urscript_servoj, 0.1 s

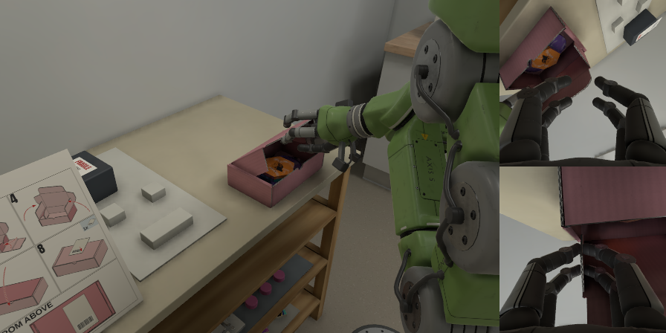R joints -28 -62 60 101 -24 -53 -30, 472 -111 104, 90 -1 -44, 4 100 5, 0, tips 18 -7 143, 18 5 142, -18 6 143, -18 -6 143. L joints -52 -62 59 124 -14 -95 -59, 392 72 199, 85 0 -52, 34 76 55, 32, tips 18 24 147, 18 -24 147, -18 -24 146, -18 24 146. Torso joints 686. Base. Camera -2 667 603, 54 -62 -57, -75 -67 1
servoj([-0.4925, -1.0762, 1.0448, 1.7586, -0.4184, -0.9179, -0.5300]) # right
rq_move(255) # right
set_thumb([0.018, -0.007, 0.143]) # right
set_index([0.018, 0.005, 0.142]) # right
set_middle([-0.018, 0.006, 0.143]) # right
set_ring([-0.018, -0.006, 0.143]) # right
servoj([-0.9019, -1.0866, 1.0325, 2.1635, -0.2484, -1.6530, -1.0261]) # left
rq_move(190) # left
set_thumb([0.018, 0.024, 0.147]) # left
set_index([0.018, -0.024, 0.147]) # left
set_middle([-0.018, -0.024, 0.146]) # left
set_ring([-0.018, 0.024, 0.146]) # left
set_torso([0.686])
set_base([0.000, 0.000, 0.0000])

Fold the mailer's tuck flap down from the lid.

servoj([-0.4924, -1.0745, 1.0403, 1.7594, -0.4270, -0.9107, -0.5246]) # right
set_thumb([0.018, 0.017, 0.127]) # right
set_index([0.018, -0.028, 0.117]) # right
set_middle([-0.018, -0.031, 0.115]) # right
set_ring([-0.018, 0.031, 0.115]) # right
servoj([-0.9255, -1.0545, 1.1159, 2.0903, -0.2059, -1.7346, -1.2998]) # left
set_index([0.018, -0.024, 0.146]) # left
set_base([0.000, 0.000, -0.0002])
